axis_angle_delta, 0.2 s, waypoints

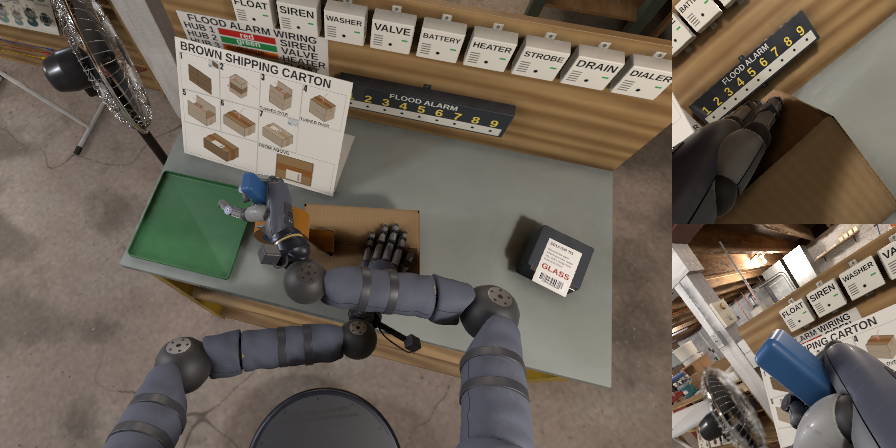R 600 73 316, 54 81 -22, 84 -49 24, 12, tips 15 8 124, 19 32 80, 5 39 65, -9 33 62, -16 23 84. L 480 -211 49, 38 -20 -90, -82 38 -43, 29, tips 53 -104 75, 26 -144 96, 4 -154 101, -18 -146 97, -40 -123 85. Base. Camera 233 -74 992, 37 -3 -93, -11 -99 -1

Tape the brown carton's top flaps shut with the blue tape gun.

right position: 0.1 0.0 -0.1; rotation: 0.98 -0.19 0.04 1.3; gripper: 1.3; thumb: 0.0 0.0 0.0; index: 0.0 0.0 0.0; middle: 0.1 0.2 -0.6; ring: 0.0 0.2 -0.6; little: 0.2 0.0 0.0
left position: 0.0 0.1 -0.5; rotation: 0.43 0.90 -0.07 1.3; gripper: 2.6; thumb: -0.2 -0.1 0.0; index: 0.1 0.2 0.3; middle: 0.1 0.4 0.4; ring: 0.1 0.3 0.4; little: 0.0 0.0 0.0
base: 0.0 0.0 0.0
